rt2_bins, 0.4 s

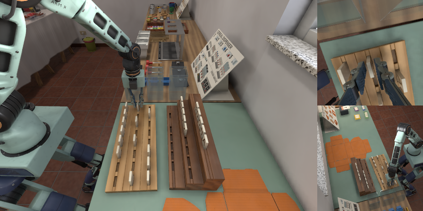R 383 273 56, 0 0 -100, 100 7 0, 22. Base. Camera 518 -292 580, -3 72 -69, 100 3 -2

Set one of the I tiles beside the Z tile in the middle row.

0 128 128 128 128 128 128 255 128 128 128
